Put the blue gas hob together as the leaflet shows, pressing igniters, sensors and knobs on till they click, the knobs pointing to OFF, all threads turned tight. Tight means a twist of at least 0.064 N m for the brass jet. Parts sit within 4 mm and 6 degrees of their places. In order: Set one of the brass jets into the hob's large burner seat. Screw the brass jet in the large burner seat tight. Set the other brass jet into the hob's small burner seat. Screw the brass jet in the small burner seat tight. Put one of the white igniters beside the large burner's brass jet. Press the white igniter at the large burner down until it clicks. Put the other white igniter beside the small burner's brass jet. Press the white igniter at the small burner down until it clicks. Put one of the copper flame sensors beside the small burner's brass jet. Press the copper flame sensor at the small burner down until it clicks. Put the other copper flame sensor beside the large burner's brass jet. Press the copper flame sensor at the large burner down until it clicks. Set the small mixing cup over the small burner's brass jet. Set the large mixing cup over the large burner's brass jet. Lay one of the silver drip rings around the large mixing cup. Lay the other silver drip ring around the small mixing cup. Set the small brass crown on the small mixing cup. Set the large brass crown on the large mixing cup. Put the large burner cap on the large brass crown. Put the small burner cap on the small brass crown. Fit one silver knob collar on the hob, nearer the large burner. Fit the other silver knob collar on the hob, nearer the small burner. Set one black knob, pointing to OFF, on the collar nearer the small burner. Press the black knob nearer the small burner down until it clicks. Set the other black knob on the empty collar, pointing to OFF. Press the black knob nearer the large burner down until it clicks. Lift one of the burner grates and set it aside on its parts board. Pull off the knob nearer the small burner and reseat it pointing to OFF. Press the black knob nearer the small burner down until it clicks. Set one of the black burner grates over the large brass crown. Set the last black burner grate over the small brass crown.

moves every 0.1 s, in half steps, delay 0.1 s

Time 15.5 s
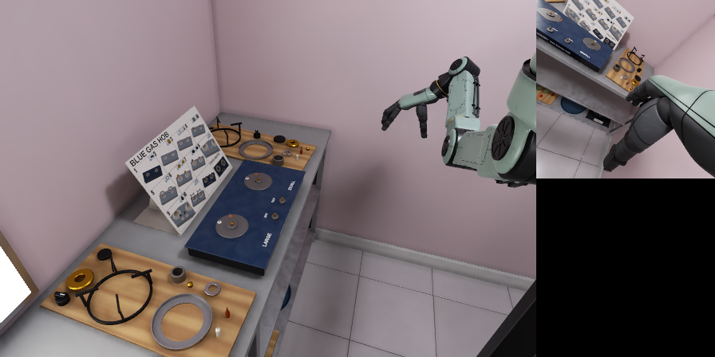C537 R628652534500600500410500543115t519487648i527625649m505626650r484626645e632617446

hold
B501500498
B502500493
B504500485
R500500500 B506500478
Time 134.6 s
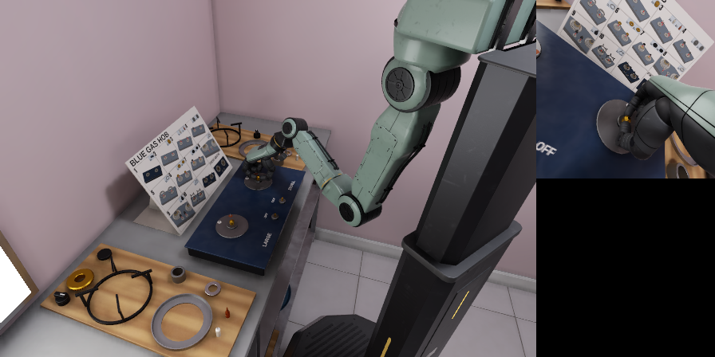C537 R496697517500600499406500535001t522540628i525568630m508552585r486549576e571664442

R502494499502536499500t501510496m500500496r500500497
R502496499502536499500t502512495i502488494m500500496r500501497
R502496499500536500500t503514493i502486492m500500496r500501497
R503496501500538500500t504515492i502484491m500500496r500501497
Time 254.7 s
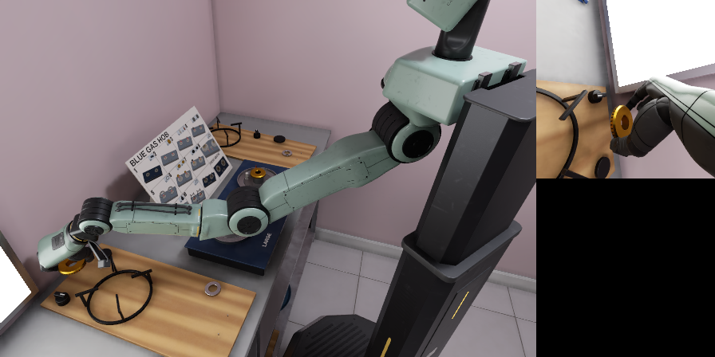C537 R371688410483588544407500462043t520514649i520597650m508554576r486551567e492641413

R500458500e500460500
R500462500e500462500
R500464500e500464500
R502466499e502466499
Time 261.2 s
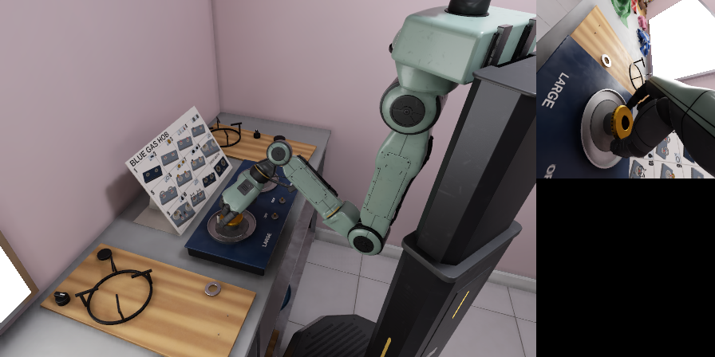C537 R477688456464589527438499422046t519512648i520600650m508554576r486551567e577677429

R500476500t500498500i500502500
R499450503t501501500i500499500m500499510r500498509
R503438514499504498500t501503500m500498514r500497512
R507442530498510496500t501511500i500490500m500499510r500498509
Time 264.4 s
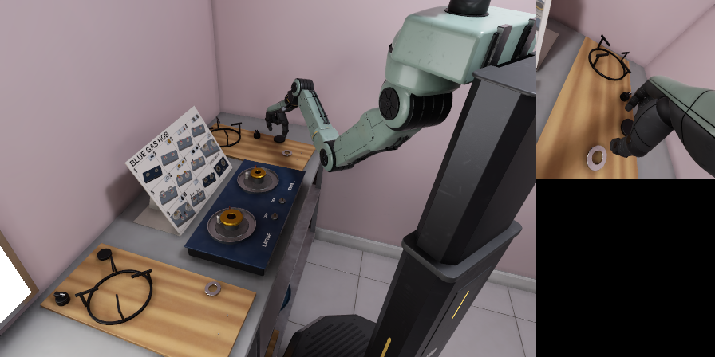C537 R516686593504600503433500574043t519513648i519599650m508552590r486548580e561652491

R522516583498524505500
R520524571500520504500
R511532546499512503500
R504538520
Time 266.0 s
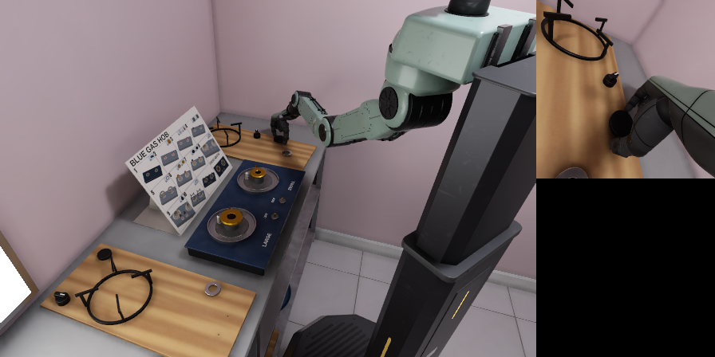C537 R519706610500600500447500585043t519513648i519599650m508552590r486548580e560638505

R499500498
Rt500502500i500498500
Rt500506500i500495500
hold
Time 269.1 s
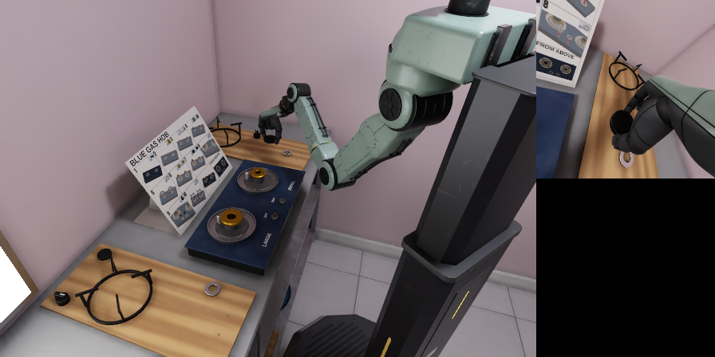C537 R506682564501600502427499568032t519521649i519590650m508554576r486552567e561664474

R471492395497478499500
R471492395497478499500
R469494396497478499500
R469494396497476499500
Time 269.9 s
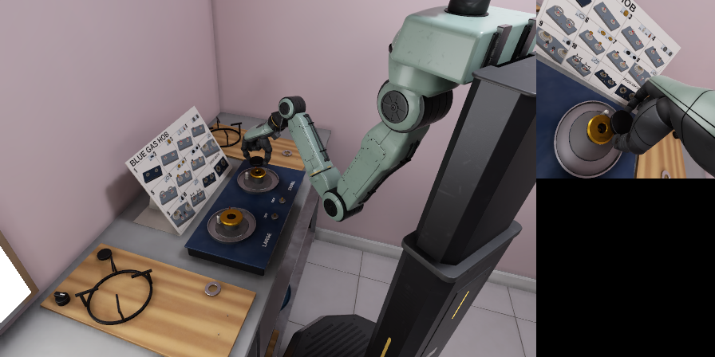C537 R493679518500600502408500539032t519521649i519590650m508554576r486552567e562672452

R469492396497472499500
R471492395497472499500
R471492395497470499500
R469492396498468501500
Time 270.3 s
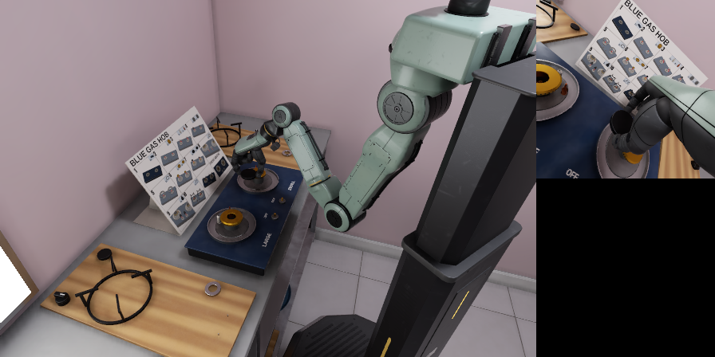C537 R486677495501600502402501518032t519521649i519590650m508554576r486552567e563674445

R469492396498468501500
R471492395496466502500
R471492400496466502500
R472494406498468501500
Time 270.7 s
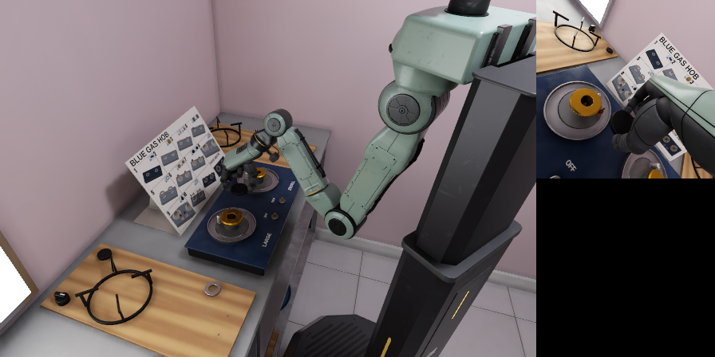C537 R481675475500600502400500496032t519521649i519590650m508554576r486552567e562674441

R479504427497476499500
R487518459497488499500
R494520485
R500510496
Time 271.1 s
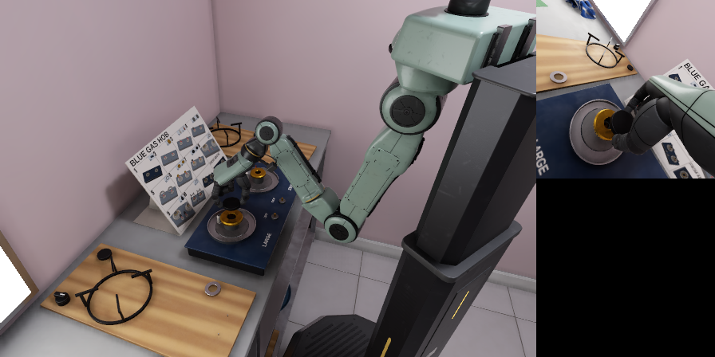C537 R476677459501600501402501479032t519521649i519590650m508554576r486552567e562675437

hold
hold
R499500498501500502500
R499506494508500502500
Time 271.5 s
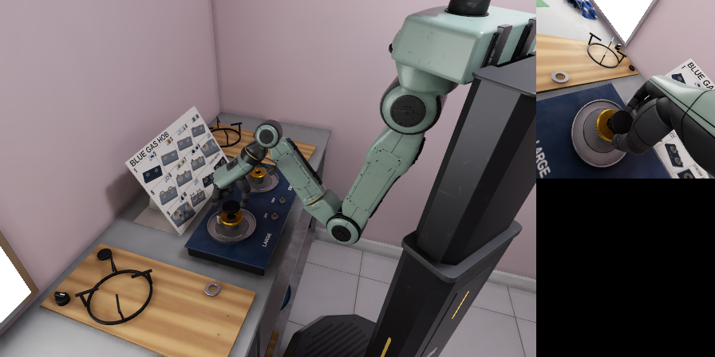C537 R476678459500600501402500479032t519521649i519590650m508554576r486552567e563675437

R500514487515500503500
R499518482520502503500
R500518484522502504500
R502518490515500503500
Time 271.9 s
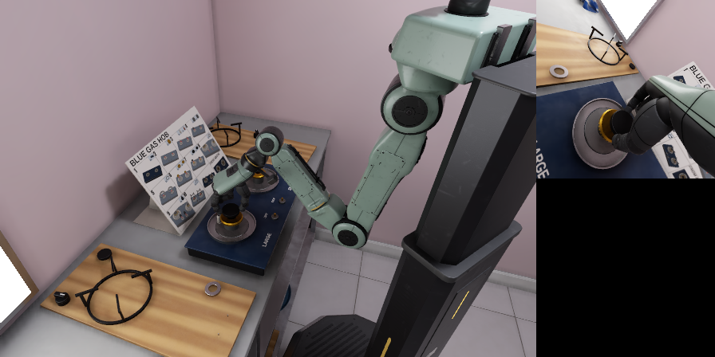C537 R476681457499599511402501480032t519521649i519590650m508554576r486552567e567676433

R499516498
R497510499
R496506497
R498506496
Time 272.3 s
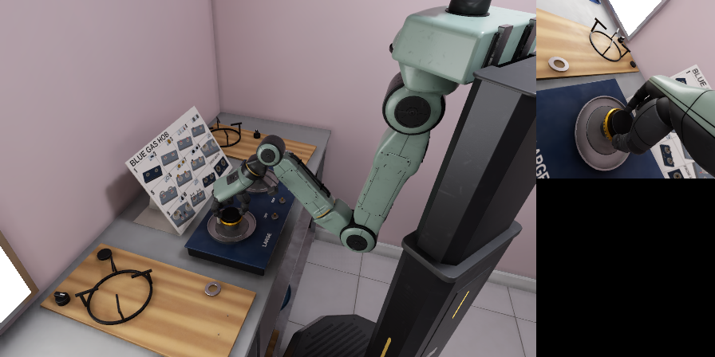C537 R476684456497598518402501480032t519521649i519589650m508554576r486552567e571677431

R502506495
R504506495
R506508499
R505508502
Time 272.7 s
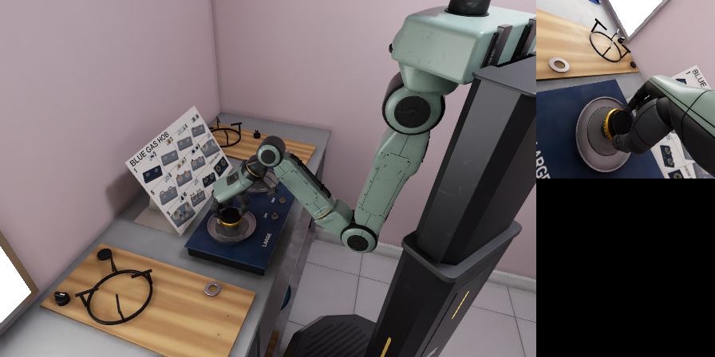C537 R476684455496598518402500480032t518521649i519590649m508554576r486552567e572677430

R503508505t503519497i503482497
R501508506
R498510505
R499510503
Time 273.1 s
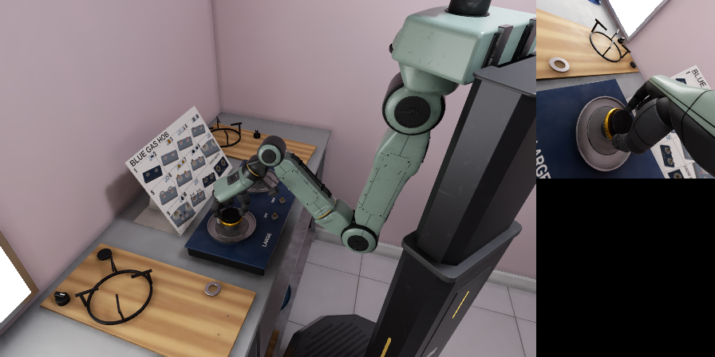C537 R476684456496598518402500480032t520521649i520590650m508554576r486552567e571677431

R502512499
hold
hold
R500508504
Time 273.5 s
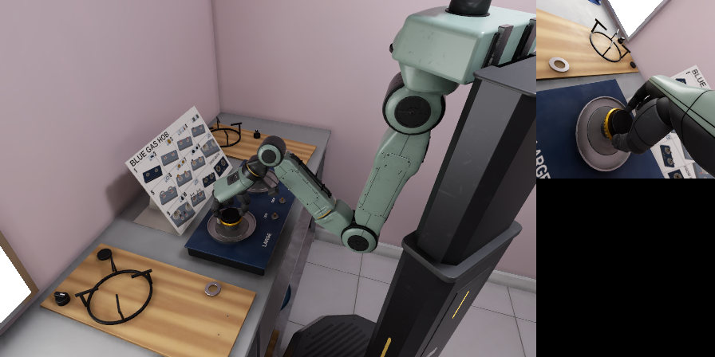C537 R476684455496598518402500480032t519521649i519590650m508554576r486552567e571677430

R498504505
R497506504
R496506502
R497506499
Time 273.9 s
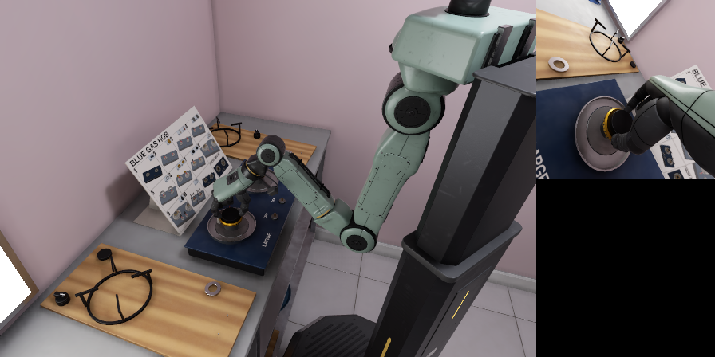C537 R476684456497598517402500480032t520521649i520590650m508554576r486552567e571677431

R498506496
R500506496
R502508495
R504508495
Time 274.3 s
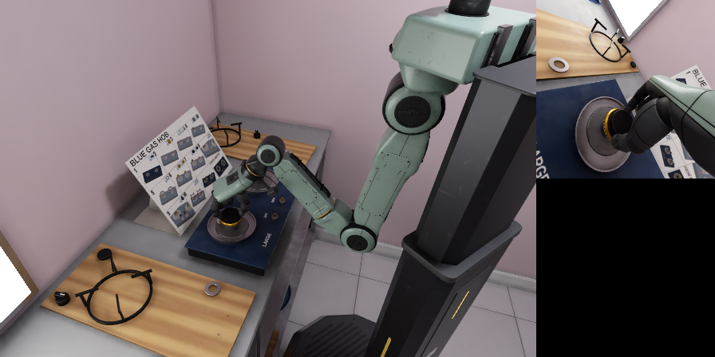C537 R476684455497598518402500480032t519521649i519590649m508554576r486552567e571677431

R505508497
R505508502
R506508503
R505508504
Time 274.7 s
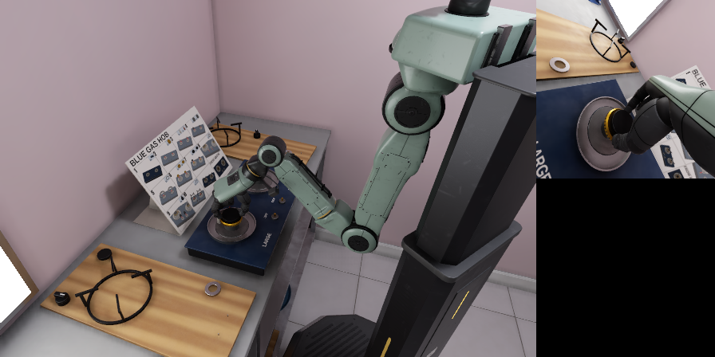C537 R476684455496598518402500480031t519522649i519591650m508554576r486552567e572677430

R501510506
R498510505
R497510504
R498512501
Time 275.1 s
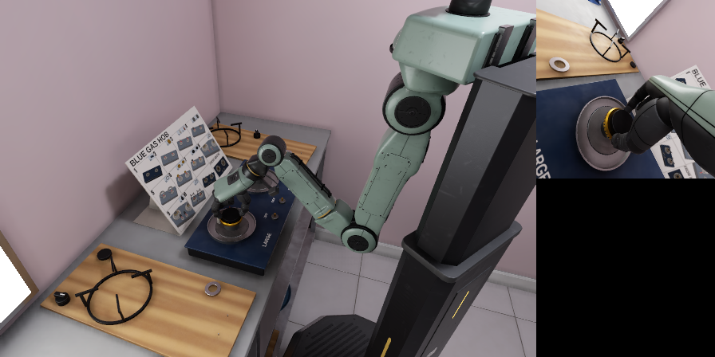C537 R476684456496598517402500480031t520521649i520590650m508554576r486552567e571677431

R500512500
R502512499
hold
hold
R501496502
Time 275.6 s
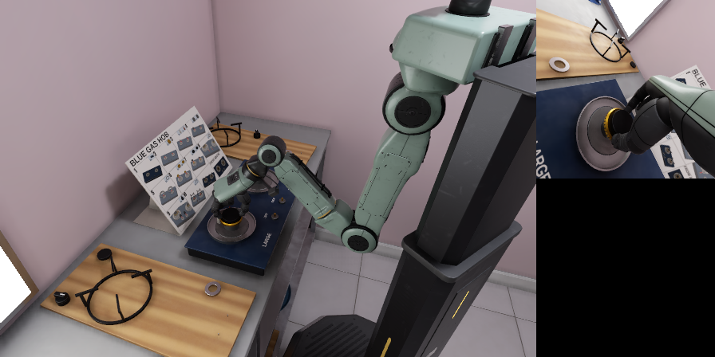C537 R476684455496598518402500480031t520521649i519590650m508554576r486552567e572677430

R501482502
R500474500
R500472500
R502482499
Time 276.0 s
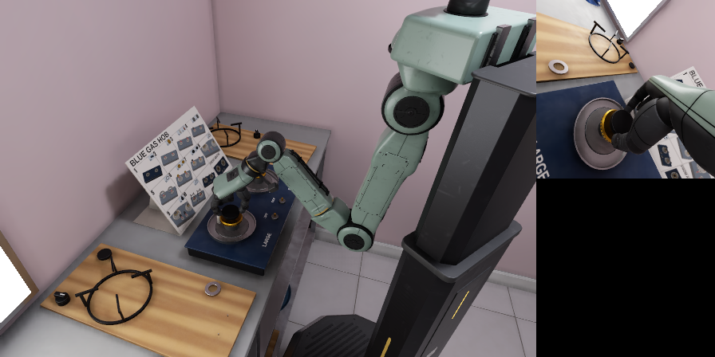C537 R476679456497598517402501480031t520522649i520590650m508554576r486552567e568676432

hold
hold
R498514501
R498528501502500499500
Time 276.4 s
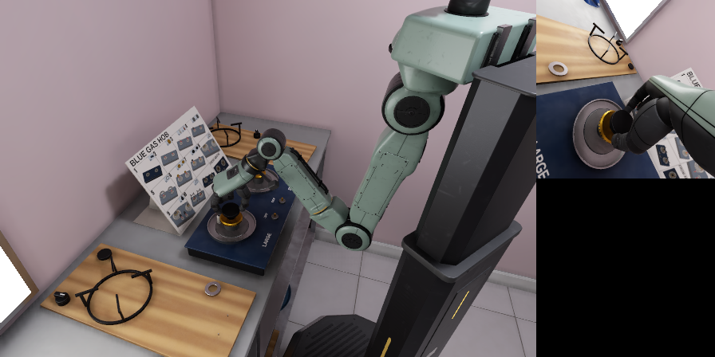C537 R476679456497598517402501480031t520522649i520590650m508554576r486552567e568676432

R498528501
R499520503
R498510501
R497508499
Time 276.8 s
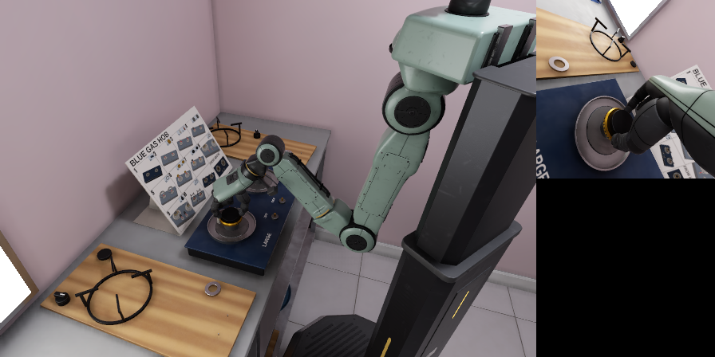C537 R476684456497598518402501480032t520521649i520590650m508554576r486552567e571677431

R498508496
R500508496
R503508496
R505508497
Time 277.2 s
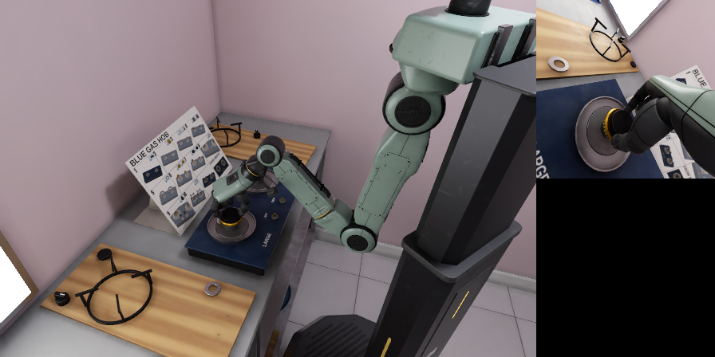C537 R476684455497598518402501480032t520521649i519590650m508554576r486552567e571677430

R504510500
R504510503
R502510504
R500510504
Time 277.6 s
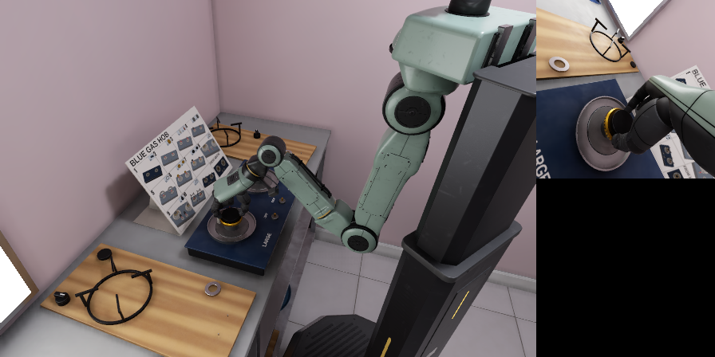C537 R476684455496598518402500480032t520521649i519590650m508554576r486552567e571677430

R501512502t500519496
R503512501
hold
hold
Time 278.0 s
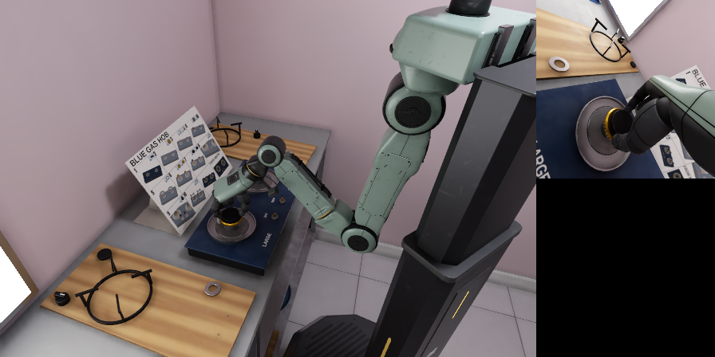C537 R476684455496598518402500480031t520522648i519590650m508554576r486552567e571677430

R500508504
R498506505
R497506504
R496506500
R496508497
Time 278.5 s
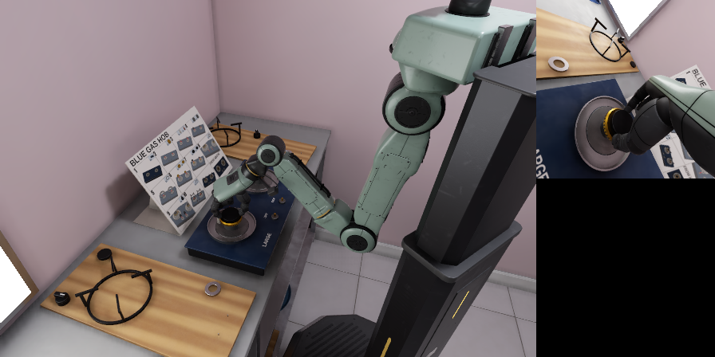C537 R476684456497598518402500480032t520521648i520590650m508554576r486552567e571677431

R498508496
R502508495
R502508495
R504508495
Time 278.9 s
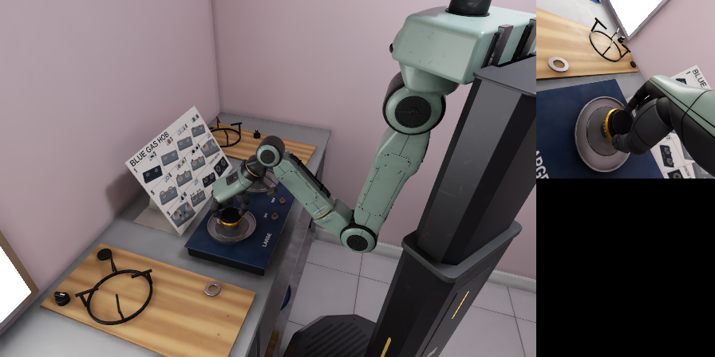C537 R476684455497598518402500480032t518521648i519590649m508554576r486552567e571677430

R505508497
R507508501
R506508503
R503510505
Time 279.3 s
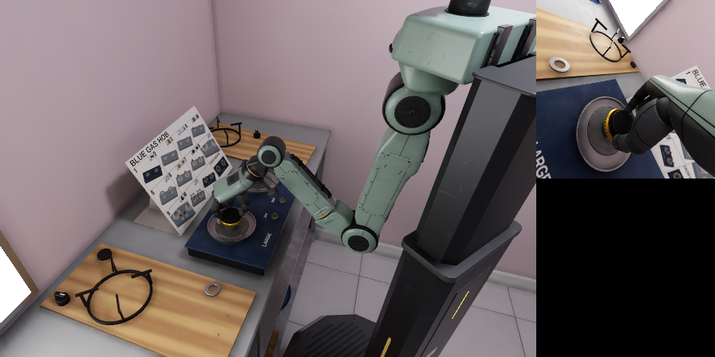C537 R476684455496598518402500480032t518522648i519591650m508554576r486552567e572677430

R501510506
R500510504t502518497
R498510505
R499512503
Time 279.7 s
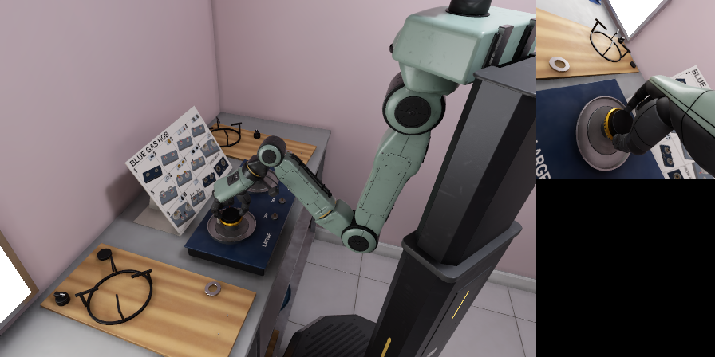C537 R476684455496598518402500480032t519521648i520590650m508554576r486552567e571677430

R503512501
hold
hold
R503498501
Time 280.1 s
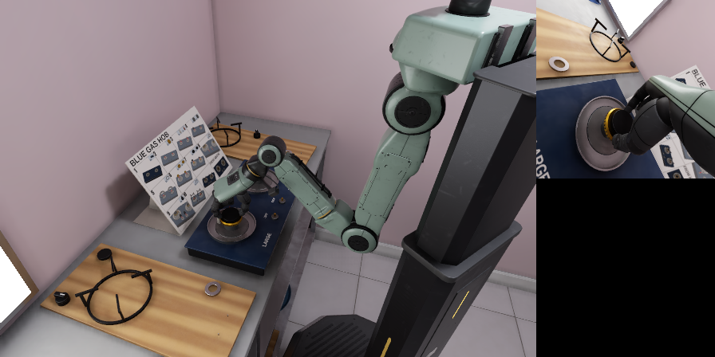C537 R476684456496598518402500480032t519521648i519590650m508554576r486552567e572677430

R503482501
R500472500
R500472500
R502484499
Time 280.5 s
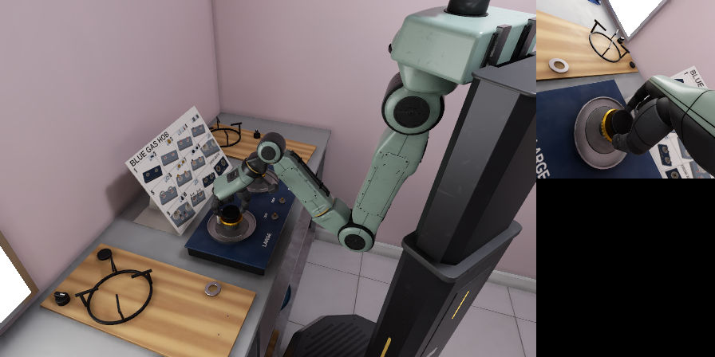C537 R476681456497598518402501480032t519521648i520590650m508554576r486552567e569676431

hold
R500498500
hold
R500502500
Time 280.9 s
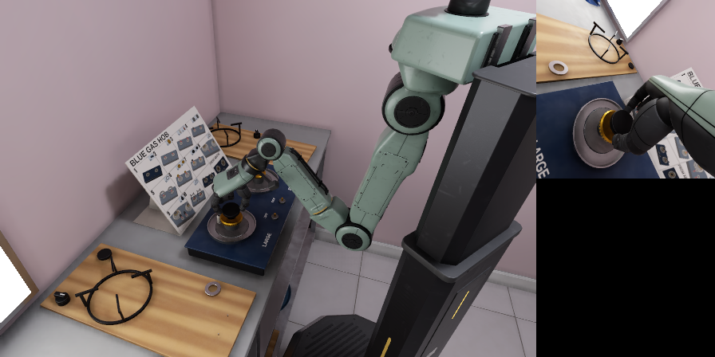C537 R476679456498598518402501480032t519521648i520590650m508554576r486552567e568676432

R498514501
R498526501501502502500
R498526501
R501520502
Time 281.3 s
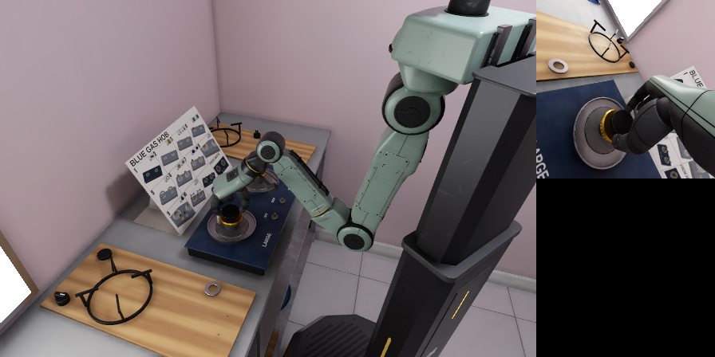C537 R476683456497598518402501481032t519521648i520590650m508554576r486552567e571677431

R498510501
R496506497
R497506495
R500508496
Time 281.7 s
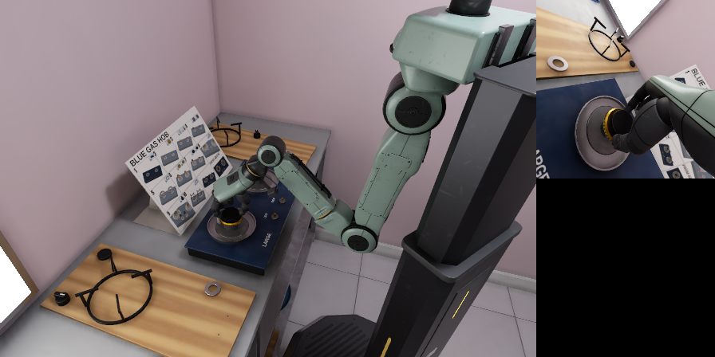C537 R476684456497598519402500481032t520521648i520590650m508554576r486552567e571677430

R504508495t502519497i502483497
R505508497
R505508502
R504508503
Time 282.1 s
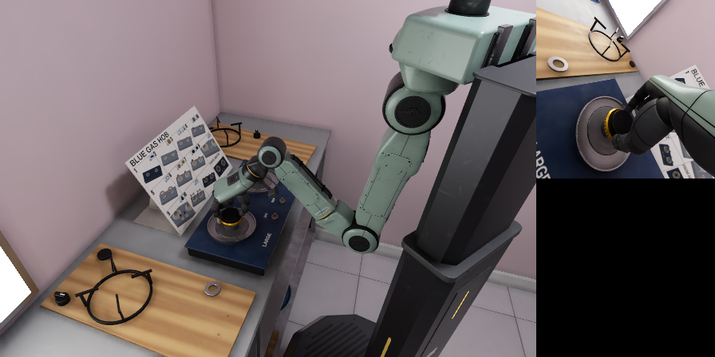C537 R476684455496598519402500481032t519521648i519590650m508554576r486552567e572677430

R500510504
hold
R501510502
R503512501
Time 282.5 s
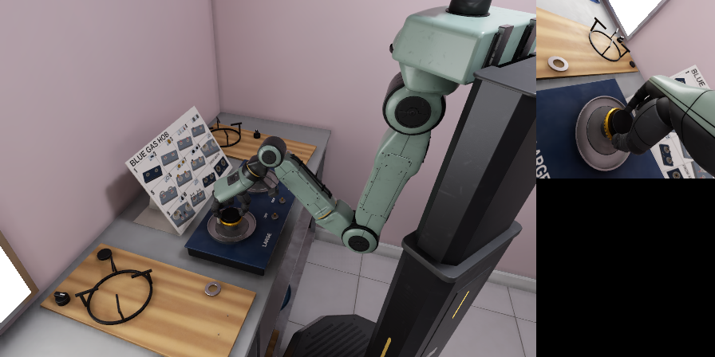C537 R476684456496598519402500481031t520522648i519590650m508554576r486552567e572677430

hold
hold
R499508503
R498506505
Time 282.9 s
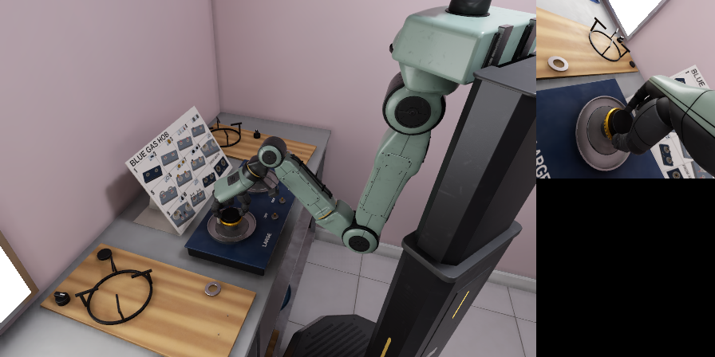C537 R476684456496598519402500481031t520522648i519591650m508554576r486552567e572677430

R497506504
R496506500
R496506497
R498506496
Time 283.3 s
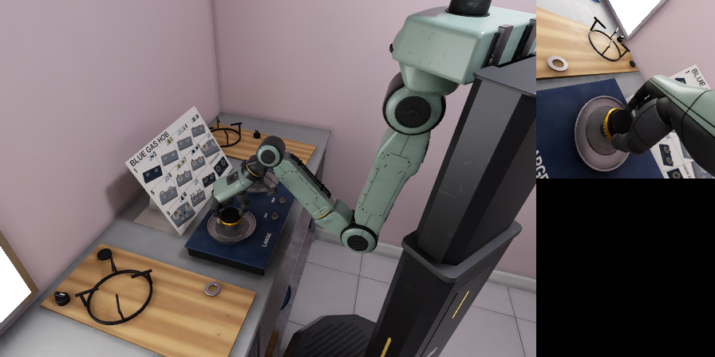C537 R476684456497598519402500481032t521521648i519590650m508554576r486552567e571677431

R500506496
R502508495
R504508495
R507508496
